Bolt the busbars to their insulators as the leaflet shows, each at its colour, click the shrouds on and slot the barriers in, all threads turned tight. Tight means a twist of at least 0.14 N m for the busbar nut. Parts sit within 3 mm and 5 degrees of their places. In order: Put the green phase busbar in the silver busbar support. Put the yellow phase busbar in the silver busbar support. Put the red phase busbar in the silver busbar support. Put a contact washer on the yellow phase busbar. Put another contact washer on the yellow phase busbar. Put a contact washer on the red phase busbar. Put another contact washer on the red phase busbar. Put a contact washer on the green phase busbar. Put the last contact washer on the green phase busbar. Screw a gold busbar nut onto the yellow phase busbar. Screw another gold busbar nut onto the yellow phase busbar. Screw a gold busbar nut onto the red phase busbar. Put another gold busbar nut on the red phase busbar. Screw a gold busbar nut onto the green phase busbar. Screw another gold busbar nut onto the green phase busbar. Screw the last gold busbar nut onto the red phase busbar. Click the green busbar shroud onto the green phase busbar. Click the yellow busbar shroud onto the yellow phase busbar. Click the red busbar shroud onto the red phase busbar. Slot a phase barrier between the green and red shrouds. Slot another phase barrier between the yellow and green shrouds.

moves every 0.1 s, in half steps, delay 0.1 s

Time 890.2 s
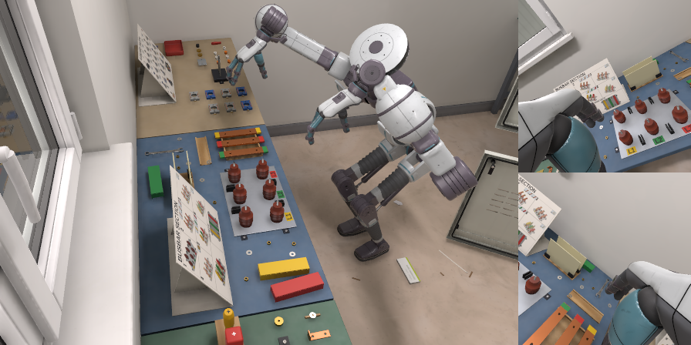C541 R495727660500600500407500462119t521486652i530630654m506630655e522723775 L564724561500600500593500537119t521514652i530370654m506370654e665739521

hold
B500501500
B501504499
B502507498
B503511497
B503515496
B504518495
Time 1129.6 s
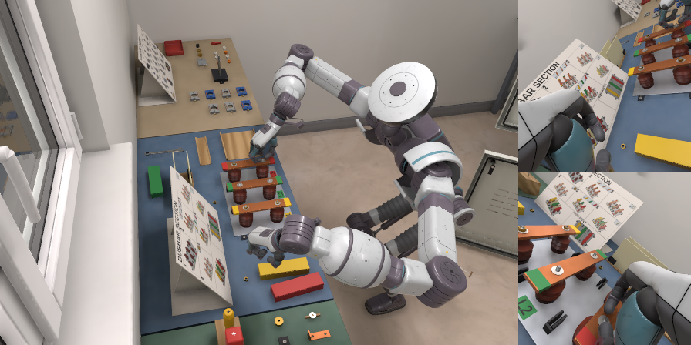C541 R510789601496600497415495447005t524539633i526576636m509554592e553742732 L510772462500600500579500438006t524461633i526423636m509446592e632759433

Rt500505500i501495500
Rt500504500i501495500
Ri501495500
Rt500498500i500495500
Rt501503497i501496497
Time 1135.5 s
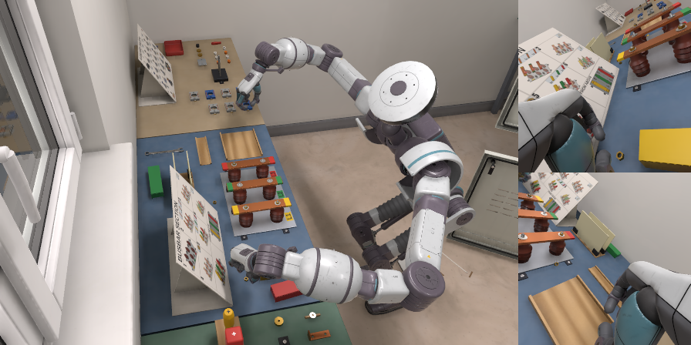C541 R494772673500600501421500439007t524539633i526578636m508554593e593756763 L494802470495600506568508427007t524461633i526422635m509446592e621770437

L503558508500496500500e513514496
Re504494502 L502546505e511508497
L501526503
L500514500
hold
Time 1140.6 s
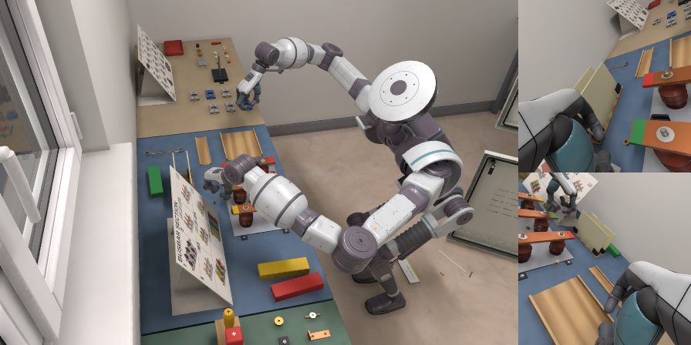C541 R494772673500600501421500439007t524539633i526578636m508554593e593754763 L466792553495600505577507437007t524461633i526422636m508446593e578763464

L472536533500522500500
L482522522502514501500
L492510512
L497504505500502500500
hold
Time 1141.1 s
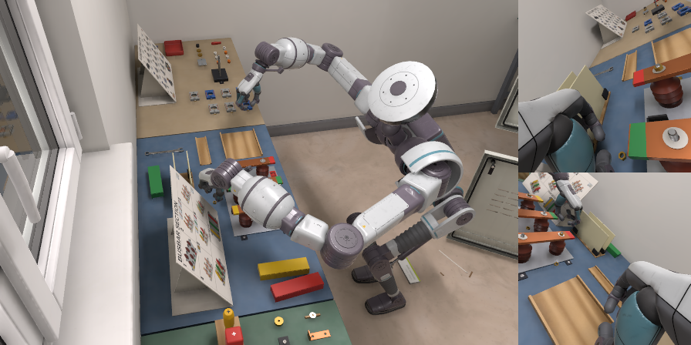C541 R494772673500600501421500439007t524539633i526578636m508554593e593755763 L461799560495600506567508426007t524461633i526422636m508446593e571769472

hold
hold
hold
L502508501503496499500
L503518504506490496500
L504532506509482491500
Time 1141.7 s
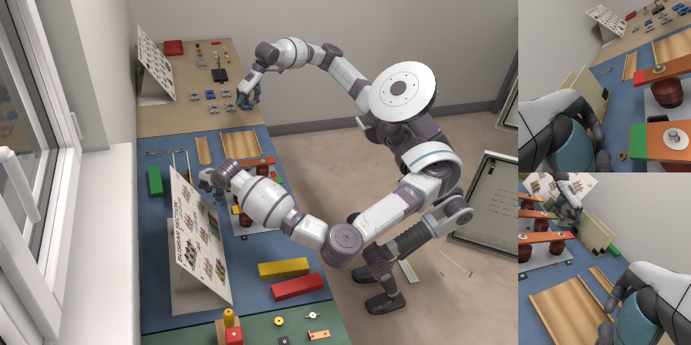C541 R494772673500600501421500439007t524539633i526578636m508554593e593755763 L461800560495600506568508427007t524461633i526422636m508446593e570769472

L504540506512478490500
L504544506511480492500e509516491
L504542506508484493500
L501532503505492496500
L500526500
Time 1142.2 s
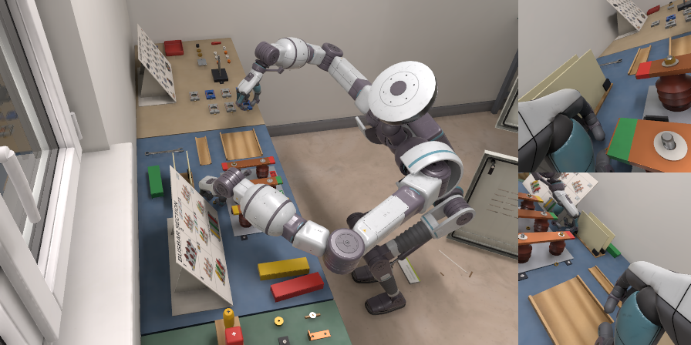C541 R494772673500600501421500439007t524539633i526578636m508554593e593755763 L462810562501599515580508440007t524461633i526422636m508446593e572773471

L500514500
L500506500
hold
hold
hold
L500490500
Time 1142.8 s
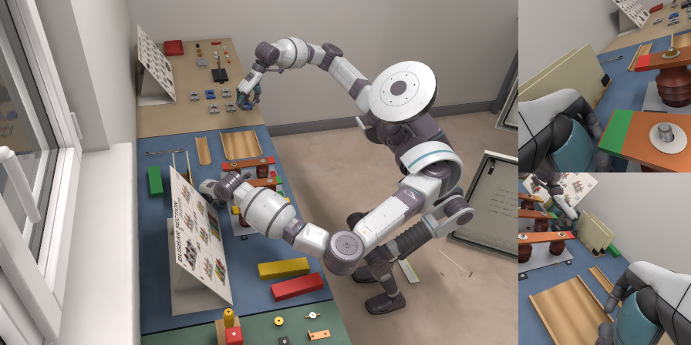C541 R494772673500600501421500439007t524539633i526578636m508554593e593755763 L462813562502599515580508441007t524461633i526422636m508446593e573775471

L500474500
L500456496
L500448491
L498450490e498472499
L499462493
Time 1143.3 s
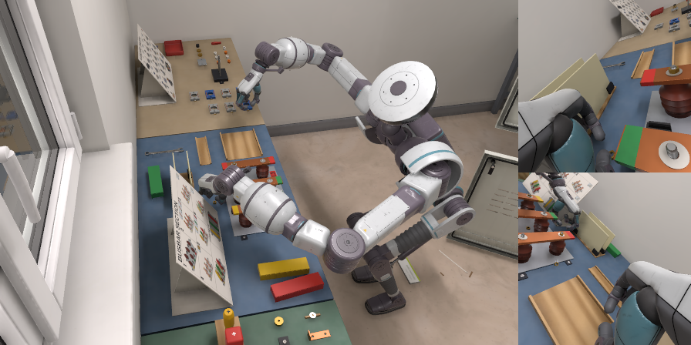C541 R494772673500600501421500439007t524539633i526578636m508554593e593755763 L462804561502599516580508441007t524461633i526422636m508446593e572772471

L500478496
L499490497
hold
hold
hold
L500516504
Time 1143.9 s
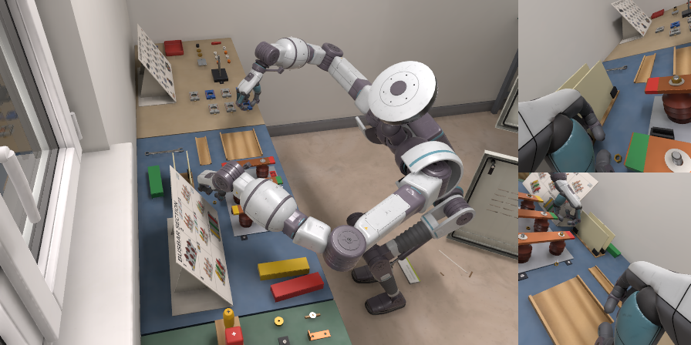C541 R494772673500600501421500439007t524539633i526578636m508554593e593755763 L462800560502599516580508441007t524461633i526422636m508446593e572769470

L500534509
L502552510
L502558510e503524499
L502548505e503518499
L499526502500498500500e503510499
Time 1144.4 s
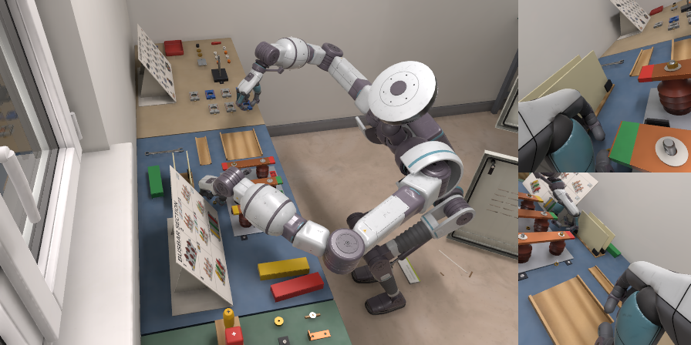C541 R494772673500600501421500439007t524539633i526578636m508554593e593755763 L462810562502599515580508441007t524461633i526422636m508446593e572774471

L500514500
hold
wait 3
L500500500t500497501i501504500
L500496500t500496501i501505500
Lt500496500i501505500
